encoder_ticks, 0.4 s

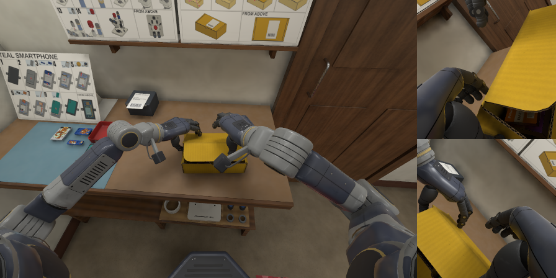R joints 39 54 -72 131 26 -85 43, 437 -45 189, 32 14 -94, 86 38 35, 91, tips 15 -6 125, 21 99 126, 4 99 125, -13 99 122, -28 99 105. L joints 56 52 -82 104 67 -47 -15, 507 68 101, 24 -30 -93, -58 72 -38, 64, tips 16 -8 124, 21 -88 125, 4 -86 125, -12 -87 122, -28 -90 109. Torso joints 549. Base. Head 0 50. Camera 108 1 586, 64 0 -77, 0 -100 0
2490,2662,1225,3533,2338,1082,2535,91,15,-6,125,21,99,126,4,99,125,-13,99,122,-28,99,105,2690,2641,1113,3231,2813,1518,1876,64,16,-8,124,21,-88,125,4,-86,125,-12,-87,122,-28,-90,109,549,0,0,2048,2047,2616

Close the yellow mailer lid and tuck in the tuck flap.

2487,2663,1225,3530,2339,1082,2535,90,15,-6,125,21,99,126,4,99,125,-13,99,122,-28,99,106,2696,2628,1102,3224,2810,1531,1858,71,14,0,124,21,-84,126,4,-86,125,-12,-88,122,-28,-89,109,548,0,0,2048,2047,2616
